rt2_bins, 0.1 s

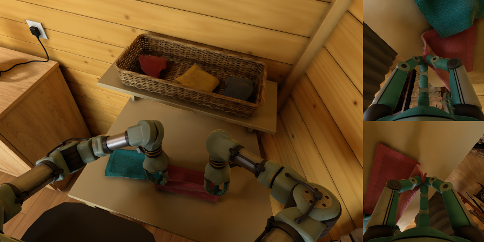R 441 -270 103, -23 -20 -95, -97 -7 25, 1, tips 0 -13 145, 5 4 147, -4 4 144. L 417 -58 88, -23 -24 -94, 97 7 -25, 1, tips 0 15 145, 4 -1 147, -6 -2 147. Base. Camera 118 -174 874, 60 13 -79, 29 -95 7

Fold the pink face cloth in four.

0 122 128 126 125 128 127 176 128 128 128 128 128 128 128 128 128 123 127 126 127 127 128 165 128 128 128 128 128 128 128 128 128 128 128 128
